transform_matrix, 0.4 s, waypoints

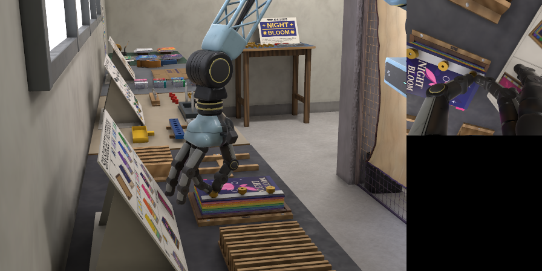R 675 404 87, 0 0 -100, 83 55 0, 0, tips 0 -13 173, 30 94 176, 0 10 175, -30 95 176. Camera 561 1594 526, 11 -96 -26, -99 -10 -2
matrix: -0.553 0.833 -0.001 0.675 0.833 0.553 0.002 0.404 0.002 0.000 -1.000 0.087; gripper: 0.000; thumb: 0.000 -0.013 0.173; index: 0.030 0.094 0.176; middle: 0.000 0.010 0.175; ring: -0.030 0.095 0.176

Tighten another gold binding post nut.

matrix: -0.463 0.886 -0.001 0.672 0.886 0.463 0.002 0.405 0.002 0.000 -1.000 0.082; thumb: 0.000 0.001 0.167; middle: 0.000 -0.015 0.162
